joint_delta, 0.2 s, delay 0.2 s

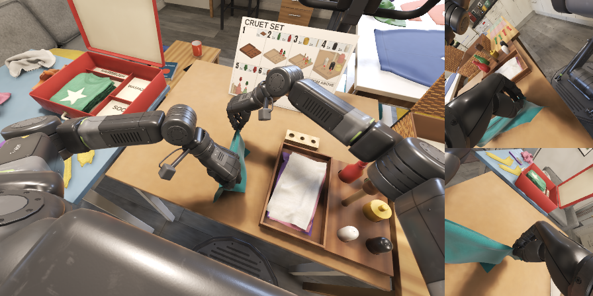R joints 72 4 -76 67 86 -61 -33, 487 127 109, -1 -1 -100, 2 100 -1, 0, tips 15 41 125, 21 52 126, 4 50 127, -13 47 122, -27 49 109. L joints 47 55 -65 130 79 -61 -27, 284 105 95, 0 0 -100, 3 100 0, 0, tips 15 -45 121, 20 -57 125, 4 -55 124, -13 -53 122, -28 -54 109. Torso joints 290. Base. Head 20 54. Camera 81 27 608, 51 20 -84, 34 -94 -1

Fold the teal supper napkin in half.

R493440468419502537484501t503524490i499487495m501492496r500500500l500500500 L456567505476549553393500t502490496i500510496m500502499r500499500l500500500 T501 B500500500 E499500
